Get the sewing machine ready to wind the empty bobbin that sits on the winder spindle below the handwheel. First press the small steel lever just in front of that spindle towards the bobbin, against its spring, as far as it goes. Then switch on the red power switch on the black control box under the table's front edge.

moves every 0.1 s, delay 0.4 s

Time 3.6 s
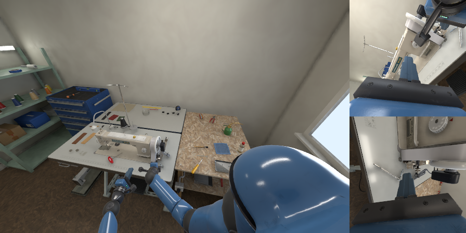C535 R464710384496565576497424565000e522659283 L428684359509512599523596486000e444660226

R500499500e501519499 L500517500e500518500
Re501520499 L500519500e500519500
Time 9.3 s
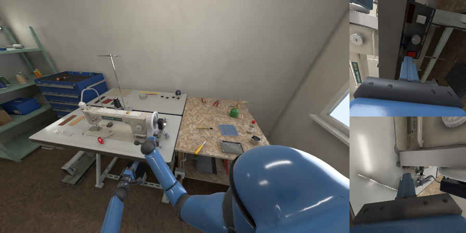C535 R464657394496564577497423564000e514654294 L433690379516512598499599488000e439649252

R501486485 L502499508
R501492493 L502500506
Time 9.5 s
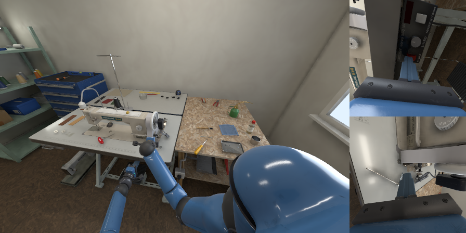C535 R464654389496564577497423564000e514654293 L434690383516512598498599488000e439647255

R500498499 L501501506
hold
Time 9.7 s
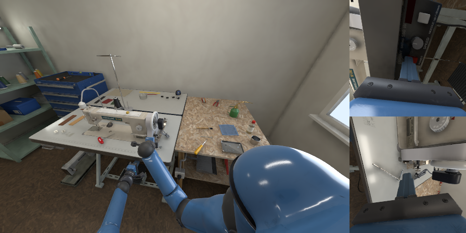C535 R464647383496564577497423564000e514655291 L435690386516512598498599488000e438643260

L500500501
L497501489
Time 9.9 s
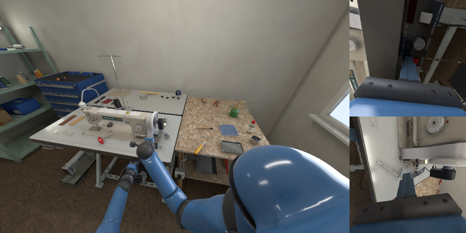C535 R465645380496564577497423564000e513655291 L435689388516512598498599488000e438642263

L495501475500500500500
L493500464
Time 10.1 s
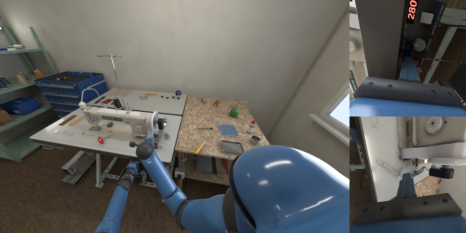C535 R465644380496564577497423564000e513655291 L435689388516512598498599488000e438641264

R500499498 L491498457
L491499456
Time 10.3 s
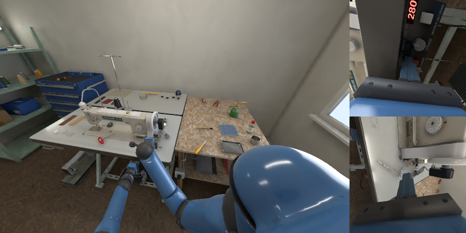C535 R465645380496564577497423564000e513655291 L435689387516512598498599488000e439644260

L495499473
L499499492
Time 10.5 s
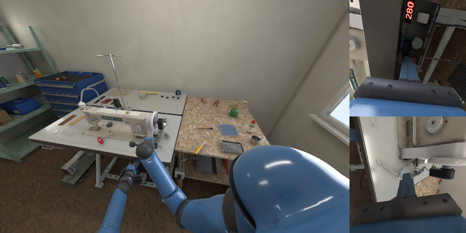C535 R465645380496564577497423564000e513655290 L434690380517512598498599488000e439650249

R500500501
hold
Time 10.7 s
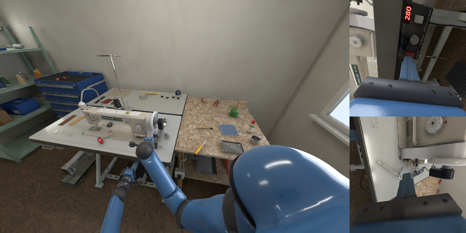C535 R464645380496564577497423564000e513655291 L432690374516512598498599488000e440653244

hold
hold
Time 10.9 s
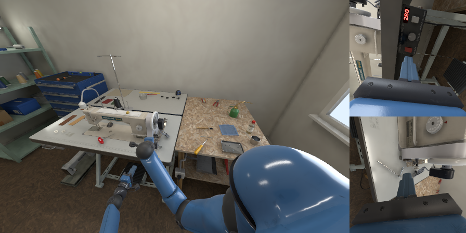C535 R465645380496564577497423564000e513655291 L431689367516512598498599488000e441656236

R500499499
R500499499
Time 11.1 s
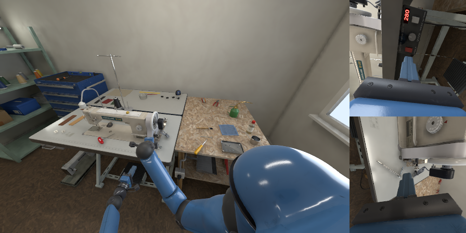C535 R465645380496564577497423564000e513655290 L431690367516512598498599488000e441656236

hold
hold
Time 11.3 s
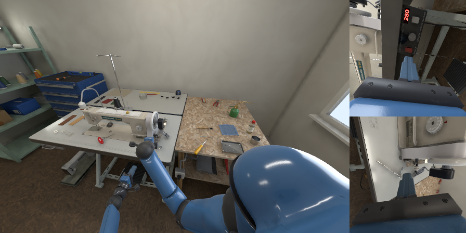C535 R464645380496564577497423564000e513655291 L431690367516512598498599488000e441656236

R500499500500500500540 L498499493500500500540
R500500500500500500540 L497498485500500500540
